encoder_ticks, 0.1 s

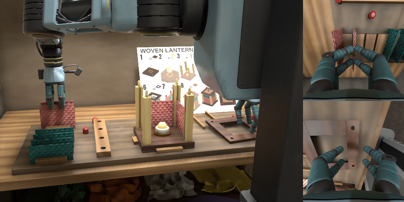R joints 102 34 -129 123 -101 58 79, 350 -113 69, 2 0 -100, -98 -19 -2, 46, tips 19 -31 131, 19 31 131, -19 31 131, -19 -31 131. L joints 85 61 -101 59 95 -76 1, 521 505 107, 0 0 -100, -100 -7 0, 0, tips 18 9 129, 19 -6 128, -19 -7 128, -19 8 128. Torso joints 733. Base. Camera -502 333 414, 95 -14 -28, -15 -99 0
3211,2431,585,3451,899,2706,2947,46,19,-31,131,19,31,131,-19,31,131,-19,-31,131,3013,2745,903,2723,3133,1187,2065,0,18,9,129,19,-6,128,-19,-7,128,-19,8,128,733,0,0,2048

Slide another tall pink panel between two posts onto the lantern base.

3211,2431,585,3452,899,2706,2947,46,19,-31,131,19,31,131,-19,31,131,-19,-31,131,3028,2754,906,2739,3128,1172,2073,0,18,0,125,19,7,121,-19,8,121,-19,-7,121,733,0,0,2048
